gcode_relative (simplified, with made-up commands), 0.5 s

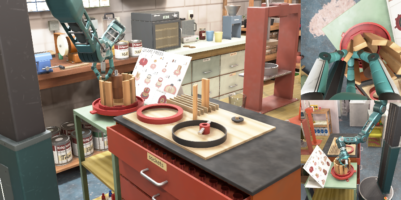R 494 277 89, -2 6 -100, 28 -96 -6, 9, tips 0 -19 153, 9 5 149, -8 5 150. Base. Camera -541 -871 481, 73 61 -32, 63 -77 -4

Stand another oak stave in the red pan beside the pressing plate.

G91 G1 X-0.1 Y0.0 Z-1.5 A0.0 B0.0 C0.0 S15.7
M100 (thumb) 0.0 -19.9 7.0
M100 (index) 5.3 10.9 3.8
M100 (middle) -6.5 11.1 4.3
